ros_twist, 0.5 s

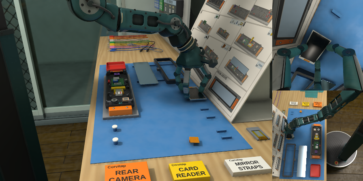R 454 351 22, 4 2 -100, -86 -50 -4, 60, tips 0 -41 152, 32 19 152, -32 18 152. Base. Camera 594 -423 370, -37 83 -41, 92 40 -2

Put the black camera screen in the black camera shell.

twist: {linear: {x: -0.003, y: -0.002, z: 0.065}, angular: {x: 0.00, y: 0.00, z: 0.00}}
gripper: {position: 0.044}
thumb: {thumb_x: 0.000, thumb_y: 0.000, thumb_z: 0.000}
index: {index_x: 0.000, index_y: 0.000, index_z: 0.000}
middle: {middle_x: 0.000, middle_y: 0.000, middle_z: 0.000}
cmd_vel: {linear: {x: 0.000, y: 0.000}, angular: {z: 0.000}}
